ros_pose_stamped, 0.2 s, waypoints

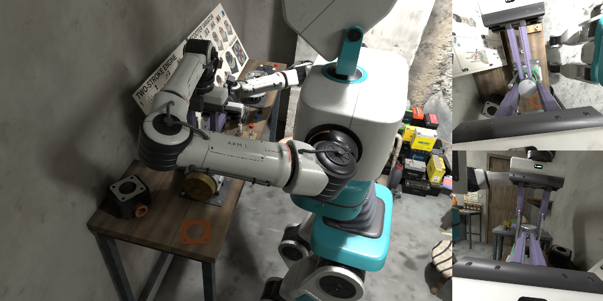R 398 40 182, -11 99 0, 99 11 0, 10. L 394 76 199, 0 0 -100, -100 -8 0, 49. Base. Camera 34 773 824, 29 -70 -65, -92 -39 0
right_pose: {position: {x: 0.3978, y: 0.0402, z: 0.1822}, orientation: {x: -0.470, y: -0.527, z: -0.471, w: 0.528}}
right_gripper: {position: 0.0105}
left_pose: {position: {x: 0.3940, y: 0.0761, z: 0.1989}, orientation: {x: 0.734, y: -0.679, z: 0.000, w: 0.000}}
left_gripper: {position: 0.0485}
base: {forward: 0.0000, left: 0.0000, turn_left: 0.000}

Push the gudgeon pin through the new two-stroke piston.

right_pose: {position: {x: 0.3973, y: 0.0400, z: 0.1819}, orientation: {x: -0.470, y: -0.528, z: -0.471, w: 0.528}}
right_gripper: {position: 0.0255}
left_pose: {position: {x: 0.3940, y: 0.0760, z: 0.1993}, orientation: {x: 0.734, y: -0.679, z: 0.000, w: 0.000}}
left_gripper: {position: 0.0388}
base: {forward: -0.0001, left: 0.0000, turn_left: 0.000}
